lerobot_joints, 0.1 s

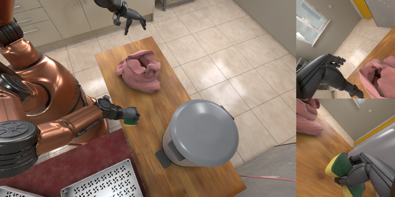R joints 67 42 41 129 29 -37 -71, 424 -347 151, 4 -1 -100, 97 -24 4, 28, tips 13 17 105, 18 58 106, 4 56 105, -11 55 103. L joints -47 46 -34 82 -15 30 32, 594 -20 379, 0 0 -100, -100 0 0, 81, tips 13 10 103, 18 -89 104, 3 -89 105, -11 -90 102. Torso joints 143. Camera 397 -602 899, 18 38 -91, 91 -41 1
{"right_j1.pos": 67.0, "right_j2.pos": 41.7, "right_j3.pos": 41.2, "right_j4.pos": 128.8, "right_j5.pos": 29.5, "right_j6.pos": -37.0, "right_j7.pos": -71.2, "right_grip.pos": 34, "right_thumb_x.pos": 13.4, "right_thumb_y.pos": 16.7, "right_thumb_z.pos": 105.4, "right_index_x.pos": 17.6, "right_index_y.pos": 57.9, "right_index_z.pos": 105.6, "right_middle_x.pos": 3.5, "right_middle_y.pos": 56.1, "right_middle_z.pos": 105.4, "right_ring_x.pos": -11.0, "right_ring_y.pos": 54.5, "right_ring_z.pos": 103.2, "left_j1.pos": -47.0, "left_j2.pos": 46.4, "left_j3.pos": -34.4, "left_j4.pos": 82.0, "left_j5.pos": -14.7, "left_j6.pos": 30.4, "left_j7.pos": 32.0, "left_grip.pos": 100, "left_thumb_x.pos": 12.6, "left_thumb_y.pos": 10.3, "left_thumb_z.pos": 103.3, "left_index_x.pos": 17.8, "left_index_y.pos": -89.0, "left_index_z.pos": 104.3, "left_middle_x.pos": 3.4, "left_middle_y.pos": -89.5, "left_middle_z.pos": 105.3, "left_ring_x.pos": -10.6, "left_ring_y.pos": -90.1, "left_ring_z.pos": 102.1, "t1.pos": 143.1}

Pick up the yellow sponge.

{"right_j1.pos": 71.4, "right_j2.pos": 40.9, "right_j3.pos": 39.7, "right_j4.pos": 120.7, "right_j5.pos": 27.2, "right_j6.pos": -24.7, "right_j7.pos": -75.7, "right_grip.pos": 15, "right_thumb_x.pos": 12.5, "right_thumb_y.pos": 25.3, "right_thumb_z.pos": 104.3, "right_index_x.pos": 17.7, "right_index_y.pos": 53.2, "right_index_z.pos": 105.0, "right_middle_x.pos": 3.6, "right_middle_y.pos": 53.8, "right_middle_z.pos": 104.9, "right_ring_x.pos": -10.3, "right_ring_y.pos": 50.8, "right_ring_z.pos": 102.1, "left_j1.pos": -47.0, "left_j2.pos": 46.5, "left_j3.pos": -34.4, "left_j4.pos": 82.0, "left_j5.pos": -14.7, "left_j6.pos": 30.4, "left_j7.pos": 32.0, "left_grip.pos": 100, "left_thumb_x.pos": 12.6, "left_thumb_y.pos": 10.3, "left_thumb_z.pos": 103.3, "left_index_x.pos": 17.8, "left_index_y.pos": -89.0, "left_index_z.pos": 104.3, "left_middle_x.pos": 3.4, "left_middle_y.pos": -89.5, "left_middle_z.pos": 105.3, "left_ring_x.pos": -10.6, "left_ring_y.pos": -90.1, "left_ring_z.pos": 102.1, "t1.pos": 143.2}
